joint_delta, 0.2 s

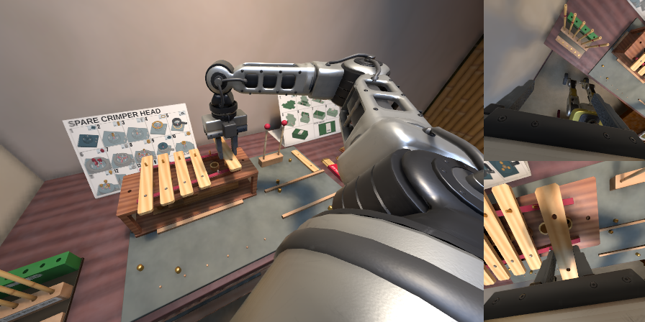R joints 107 67 -102 109 -82 91 64, 404 -312 223, -2 0 -100, -38 -92 0, 33. L joints -14 136 38 95 136 -99 30, 371 291 454, 0 0 -100, 0 -100 0, 110. Torso joints 478. Base. Head -46 40. Camera 99 -61 520, 53 -55 -64, -72 -70 0

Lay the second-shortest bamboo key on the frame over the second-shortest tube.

R474432502443493473509469 L501500500501501500501500 B500500500 E500500
